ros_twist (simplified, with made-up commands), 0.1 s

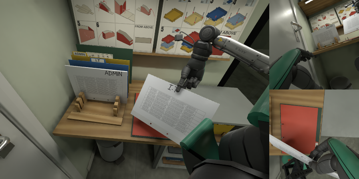R 281 -439 1044, -19 77 -61, 14 -60 -79, 1, tips 15 37 125, 24 53 126, 6 54 125, -10 42 56, -22 42 51. L 218 199 780, 44 -68 -59, -62 25 -75, 96, tips 15 12 123, 21 -106 124, 4 -106 125, -13 -107 122, -28 -104 102. Base. Head -38 36. Camera 104 -54 1353, 59 -49 -64, -61 -79 5

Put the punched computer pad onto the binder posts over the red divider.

right_twist: {linear: {x: -0.006, y: -0.039, z: -0.052}, angular: {x: 0.36, y: 0.11, z: -0.58}}
right_gripper: {position: 0.000}
right_thumb: {thumb_x: 0.000, thumb_y: 0.000, thumb_z: 0.000}
right_index: {index_x: 0.000, index_y: 0.000, index_z: 0.000}
right_middle: {middle_x: 0.000, middle_y: 0.000, middle_z: 0.000}
right_ring: {ring_x: 0.000, ring_y: 0.000, ring_z: 0.000}
right_little: {little_x: 0.000, little_y: 0.000, little_z: 0.000}
left_twist: {linear: {x: 0.000, y: 0.000, z: 0.000}, angular: {x: 0.00, y: 0.00, z: 0.00}}
left_gripper: {position: 0.096}
left_thumb: {thumb_x: 0.000, thumb_y: 0.000, thumb_z: 0.000}
left_index: {index_x: 0.000, index_y: 0.000, index_z: 0.000}
left_middle: {middle_x: 0.000, middle_y: 0.000, middle_z: 0.000}
left_ring: {ring_x: 0.000, ring_y: 0.000, ring_z: 0.000}
left_little: {little_x: 0.000, little_y: 0.000, little_z: 0.000}
cmd_vel: {linear: {x: 0.000, y: 0.000}, angular: {z: 0.00}}
head: {pan: 0.00, tilt: 0.00}
